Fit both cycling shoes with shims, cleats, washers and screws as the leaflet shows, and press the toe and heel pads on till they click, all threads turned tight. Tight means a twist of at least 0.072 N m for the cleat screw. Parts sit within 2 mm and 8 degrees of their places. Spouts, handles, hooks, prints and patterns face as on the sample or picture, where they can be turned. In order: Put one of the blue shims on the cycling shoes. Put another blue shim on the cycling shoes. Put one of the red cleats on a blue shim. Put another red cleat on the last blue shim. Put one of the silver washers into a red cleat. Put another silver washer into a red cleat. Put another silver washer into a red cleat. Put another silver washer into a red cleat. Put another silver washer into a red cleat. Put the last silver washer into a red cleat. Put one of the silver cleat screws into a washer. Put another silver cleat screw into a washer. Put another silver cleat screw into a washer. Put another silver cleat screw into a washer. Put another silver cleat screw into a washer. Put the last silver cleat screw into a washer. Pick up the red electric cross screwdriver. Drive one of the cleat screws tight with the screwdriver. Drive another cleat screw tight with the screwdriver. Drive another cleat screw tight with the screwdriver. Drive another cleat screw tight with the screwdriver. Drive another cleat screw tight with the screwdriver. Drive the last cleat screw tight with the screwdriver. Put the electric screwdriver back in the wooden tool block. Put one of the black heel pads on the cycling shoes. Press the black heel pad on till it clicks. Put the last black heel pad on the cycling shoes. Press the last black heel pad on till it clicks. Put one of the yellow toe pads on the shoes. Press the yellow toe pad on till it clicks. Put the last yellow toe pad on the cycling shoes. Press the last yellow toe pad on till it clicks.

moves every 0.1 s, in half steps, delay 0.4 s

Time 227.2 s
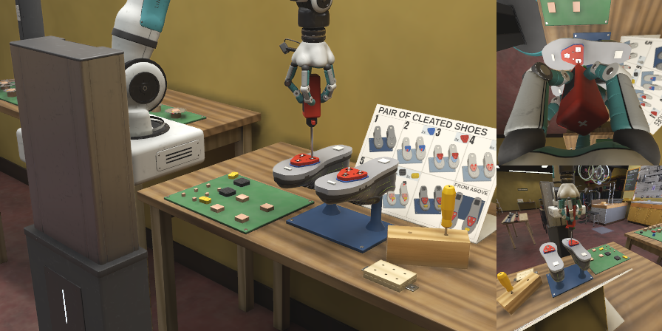C520 R539614679500600501599500483038t500473643i527487645m522519644r502524640l478501641e464502630

R499518496
hold
hold
Rm464465456l542499463
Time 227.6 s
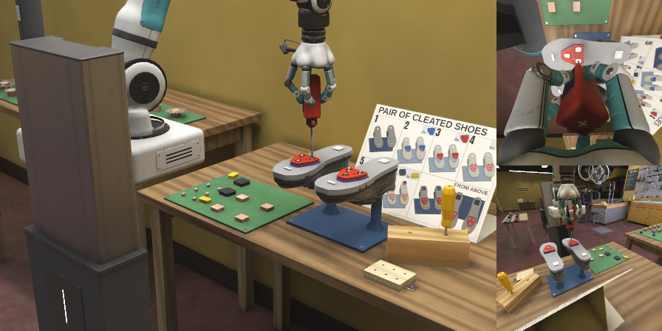C520 R539614679500600501599500484038t500473643i527487645m522518644r502525640l478501641e464503630

hold
hold
R499506496499496499500
R500496497499488499500
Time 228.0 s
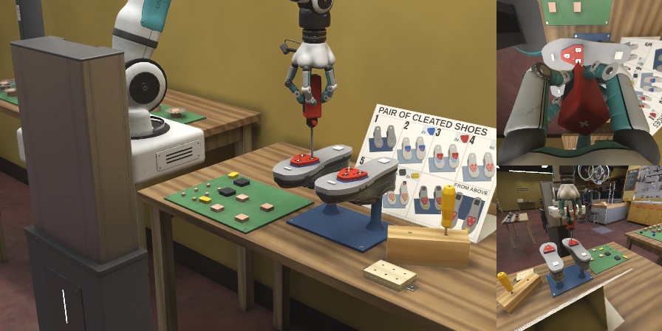C520 R539614679499600501599501485038t500473643i527486645m523518644r504525640l478503641e464503631

R500490497499480499500
R500484497499478499500l543501461
R500474497501482499500
R497468497501488499500i452519455m468464457r511460463l543504460
R499478499
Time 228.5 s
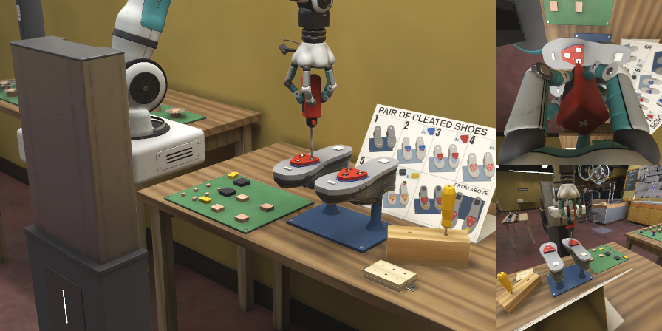C520 R539614679499600500599501489038t500472643i527487645m522518644r503524640l478501642e464503630

hold
hold
R500496497
R500494494
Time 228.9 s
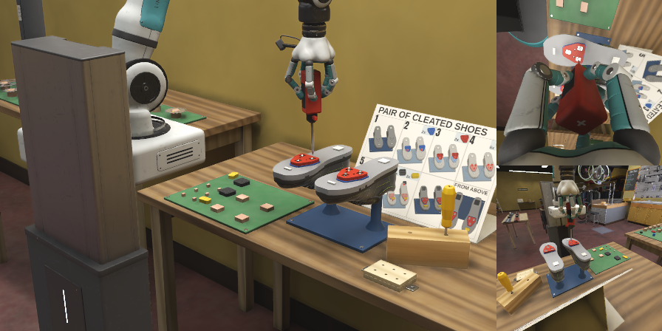C520 R539609679500600500600500503037t500472644i527487645m521519644r502524640l478501642e462502629

R507488487i452518455m468463457r512461463l543505459
R518482479500502500500
R538482459500510500500
R558488439500520500500
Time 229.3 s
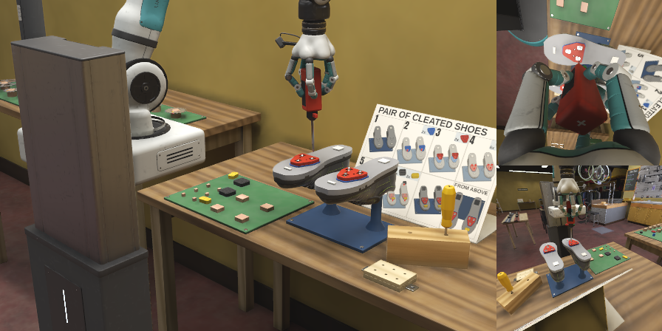C520 R539609679500600500600500503037t500472644i527487645m521519644r502524640l478501642e462502629

R571494429500526500500
R568500429500524500500
R554506443500516500500i452518455m469463457l542506459
R537510460500508500500
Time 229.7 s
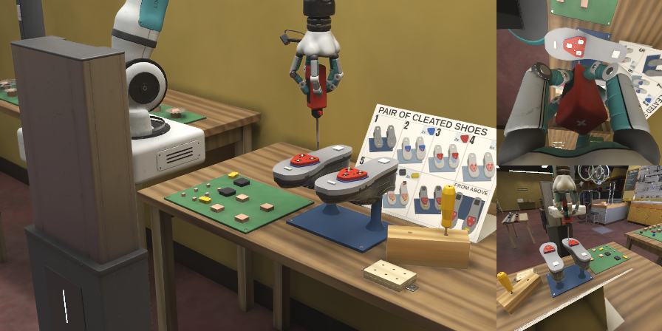C520 R543606675500600500600500500038t500472644i527487645m521518644r502524640l478501642e463502628

R518510479
R506506491
hold
R497498497
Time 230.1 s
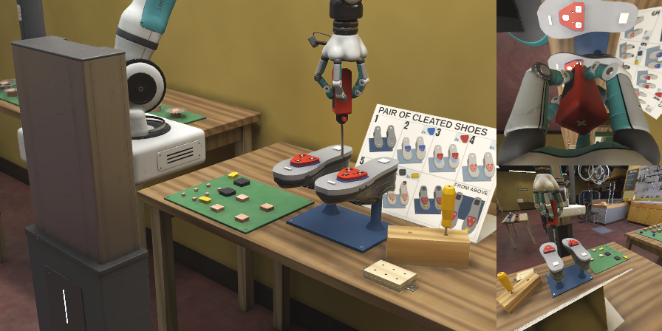C520 R558607660499600500599501484038t500472644i527487645m522518644r502524640l478501642e471505626

Ri451517456l542506459
hold
hold
hold
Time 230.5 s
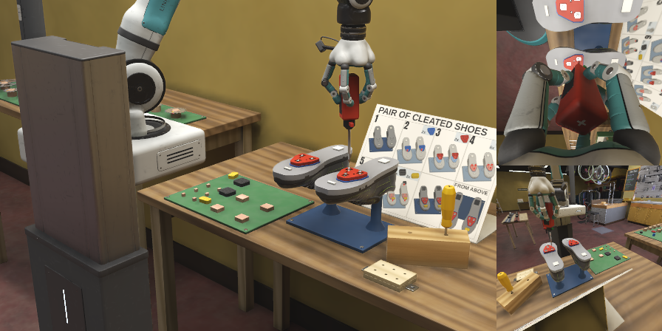C520 R560609658499600500599501483038t500472644i527487645m522518644r503524640l478501642e472505626

hold
R497496500m469462458r512462464l542507459
hold
hold
hold
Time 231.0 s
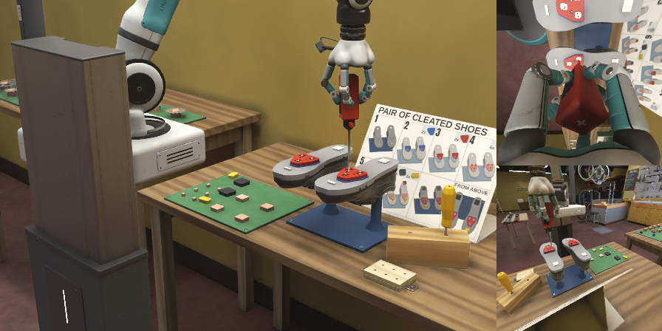C520 R560609658500600500599500483038t500472644i527486645m522518644r503524640l478501642e472505626

Ri451519454r509462466l540504460
hold
Rm466464458r508462467l540503462
hold
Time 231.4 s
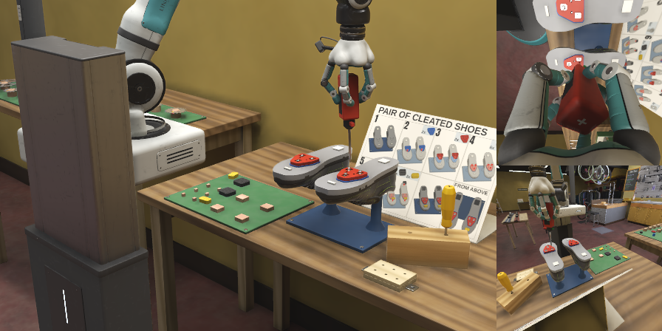C520 R560609658500600500599500483039t500472644i527485645m524517644r505524639l479503641e472505626

hold
R496500499
R493502499l540502461
R493506499
R496508499
R499512499
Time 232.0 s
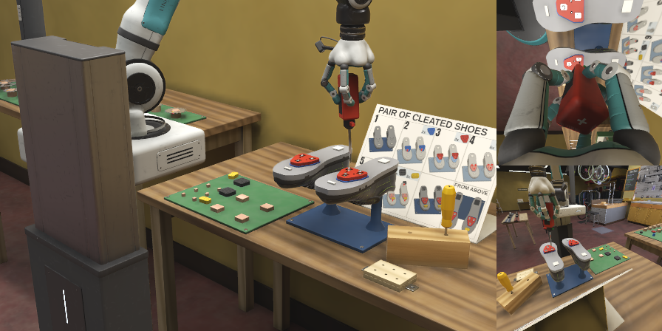C520 R560609658500600500599500483039t500472644i527485645m525517644r506524639l479504641e472505626

R500512497
R497512497i451520454m465465458l541501461
R497510497
R497514497
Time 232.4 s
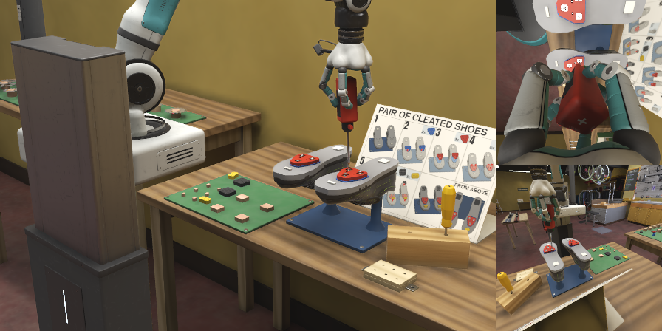C520 R559611658500600500599500483039t500472644i527485645m525517644r506524639l479504641e472505626

R499518499
Rr507462468l541500462
Ri452522454m463466457r506460466l541498464
R500518497
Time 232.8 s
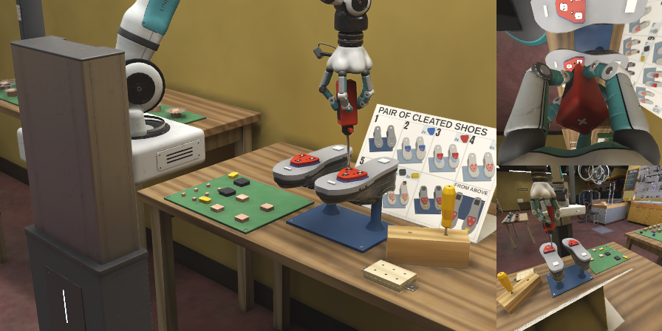C520 R559613658500600500599500483039t500472644i527485645m525517644r506524639l479504641e473505627

hold
hold
R497520497
hold
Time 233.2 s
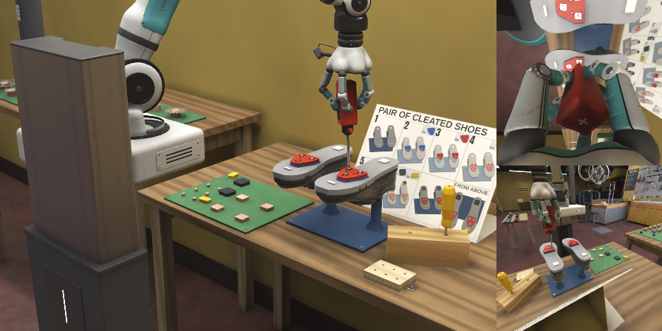C520 R559613658500600500599500483039t500472644i527485645m524517644r505524639l479503641e474505627

hold
hold
hold
hold
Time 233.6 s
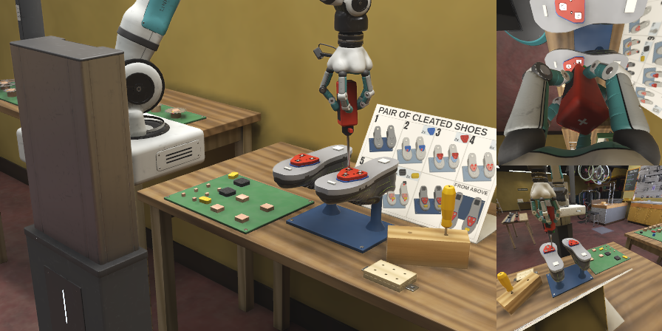C520 R559613658500600500599500483038t500472644i527485645m524517644r505524639l479503641e474505627

R497520497
hold
hold
R499518496
